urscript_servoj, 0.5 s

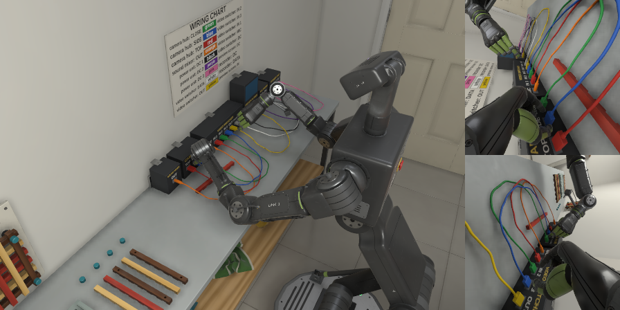R joints 36 22 -2 88 59 -85 -96, 601 -239 948, 65 0 -76, -3 100 -3, 15, tips 15 26 124, 16 68 125, 6 43 74, -10 40 66, -21 39 60. L joints 53 8 -38 63 57 -58 -81, 663 9 901, 61 -2 -79, 6 100 1, 16, tips 15 -25 125, 15 -68 126, 6 -43 72, -10 -41 63, -22 -40 58. Torso joints 431. Base. Camera -106 1000 1911, 41 -67 -62, -86 -51 -1
servoj([0.6350, 0.3917, -0.0376, 1.5309, 1.0381, -1.4792, -1.6691]) # right
rq_move(216) # right
set_thumb([0.015, 0.026, 0.124]) # right
set_index([0.016, 0.068, 0.125]) # right
set_middle([0.006, 0.043, 0.074]) # right
set_ring([-0.010, 0.040, 0.066]) # right
set_little([-0.021, 0.039, 0.060]) # right
servoj([0.9294, 0.1398, -0.6689, 1.0936, 0.9963, -1.0122, -1.4066]) # left
rq_move(214) # left
set_thumb([0.015, -0.025, 0.125]) # left
set_index([0.015, -0.068, 0.126]) # left
set_middle([0.006, -0.043, 0.072]) # left
set_ring([-0.010, -0.041, 0.063]) # left
set_little([-0.022, -0.040, 0.058]) # left
set_torso([0.431])
set_base([0.000, 0.000, 0.0000])

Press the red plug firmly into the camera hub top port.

servoj([0.6356, 0.3915, -0.0379, 1.5289, 1.0381, -1.4788, -1.6701]) # right
set_middle([0.006, 0.044, 0.074]) # right
set_ring([-0.010, 0.040, 0.065]) # right
servoj([0.8612, 0.2445, -0.6740, 1.4869, 0.9189, -1.1668, -1.1476]) # left
rq_move(215) # left
set_thumb([0.015, -0.025, 0.124]) # left
set_index([0.014, -0.068, 0.125]) # left
set_middle([0.006, -0.043, 0.074]) # left
set_ring([-0.010, -0.040, 0.066]) # left
set_little([-0.021, -0.039, 0.059]) # left
set_base([0.000, 0.000, 0.0001])
